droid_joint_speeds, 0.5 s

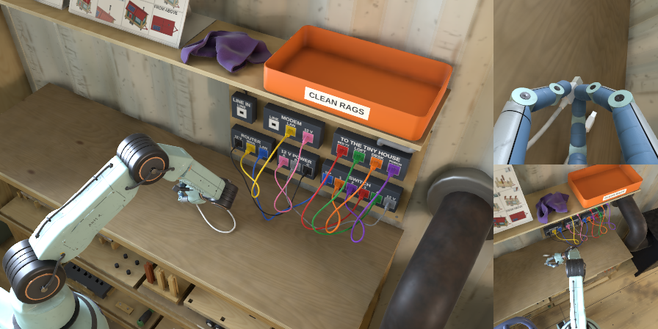R joints 22 49 91 -112 -70 99, 544 -2 51, 22 82 -52, 93 -1 37, 7, tips 0 -15 147, 6 3 144, -9 10 146. Torso joints 283. Base. Camera -338 -801 1298, 61 38 -70, 52 -85 0

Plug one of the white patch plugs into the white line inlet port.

[-0.02, 0.09, 0.03, 0.00, 0.01, -0.15, 1.00, 0.000, 0.000, 0.001, 0.001, 0.002, 0.001, 0.000, 0.000, 0.002, 0.000, 0.000, 0.000, 0.000]
